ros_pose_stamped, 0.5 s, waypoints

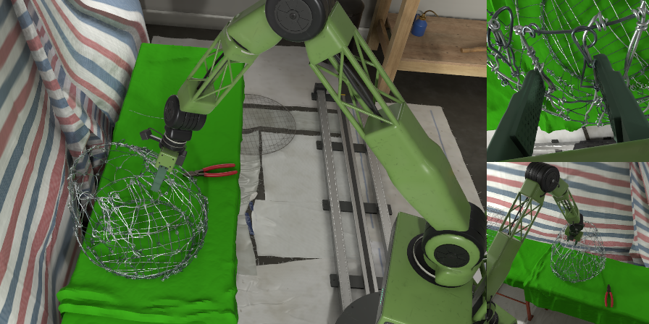R 849 35 268, 23 30 -93, 22 -94 -25, 47. Camera 373 982 1408, 17 -69 -70, -95 -31 8
pose: {position: {x: 0.8488, y: 0.0353, z: 0.2685}, orientation: {x: -0.977, y: -0.095, z: -0.132, w: 0.139}}
gripper: {position: 0.0474}

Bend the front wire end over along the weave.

pose: {position: {x: 0.8499, y: 0.0336, z: 0.2642}, orientation: {x: -0.989, y: -0.056, z: -0.125, w: 0.050}}
gripper: {position: 0.0357}
